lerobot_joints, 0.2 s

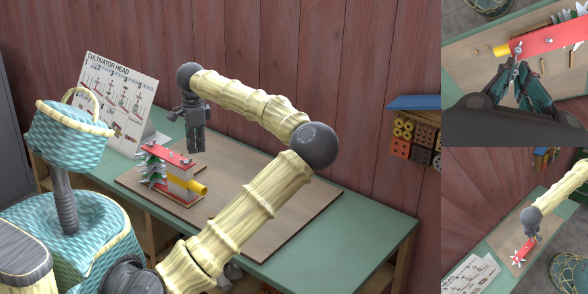R joints 126 25 82 107 -56 -89 -62, 585 54 215, 0 -1 -100, 63 77 -1, 11. Torso joints 471. Camera -588 -949 1194, 67 52 -54, 60 -80 -3
{"j1.pos": 126.3, "j2.pos": 25.1, "j3.pos": 81.5, "j4.pos": 107.3, "j5.pos": -56.4, "j6.pos": -88.6, "j7.pos": -61.5, "grip.pos": 10, "t1.pos": 471.2}

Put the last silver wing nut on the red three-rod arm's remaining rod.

{"j1.pos": 124.0, "j2.pos": 20.1, "j3.pos": 84.9, "j4.pos": 105.4, "j5.pos": -57.0, "j6.pos": -88.5, "j7.pos": -72.4, "grip.pos": 0, "t1.pos": 471.4}
